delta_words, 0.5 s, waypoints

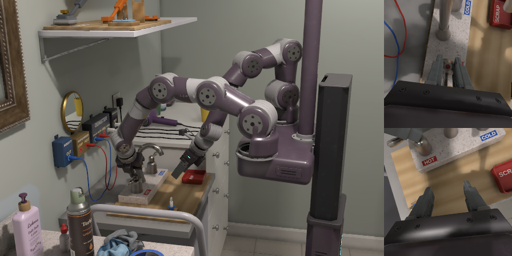R -55 650 1586, -53 80 26, 42 -1 91, 62. L -226 663 1601, 13 80 59, 97 1 -23, 24. Base. Camera 782, 0 29 96, 100 1 0

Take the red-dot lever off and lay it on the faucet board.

R left 6 away 1 L left 6 up 27 near 34 tipaway 0 close 24 B500500500
